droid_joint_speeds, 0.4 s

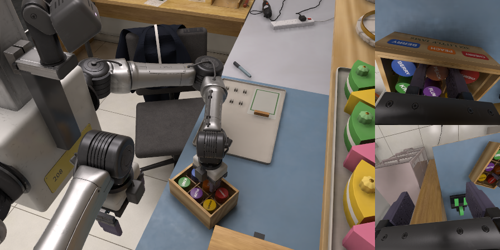R joints 109 40 -77 129 -63 99 -87, 340 -131 303, 0 0 -100, 0 100 0, 94. L joints 77 40 -85 117 79 -91 -41, 446 142 67, 0 0 -100, 89 -46 0, 37. Torso joints 213. Camera 592 -395 877, -26 66 -71, 94 34 -3

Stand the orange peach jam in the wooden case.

[0.00, 0.00, 0.00, 0.00, 0.00, 0.00, 0.00, 0.00, -0.01, 0.00, 0.00, 0.00, 0.00, 0.00, 0.00, 0.45, 0.000]
